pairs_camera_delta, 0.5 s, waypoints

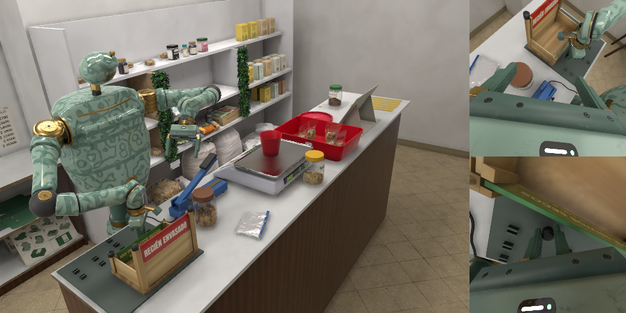R -362 319 1441, 6 90 44, 4 43 -90, 22. L -214 -9 1482, -10 95 -29, -98 -4 19, 110. Base. Camera 942, -5 -90 -44

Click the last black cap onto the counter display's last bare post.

R: position x=+51 y=-89 z=-16 rotation rx=+0.0 ry=-0.1 rz=+0.1 grip=-22
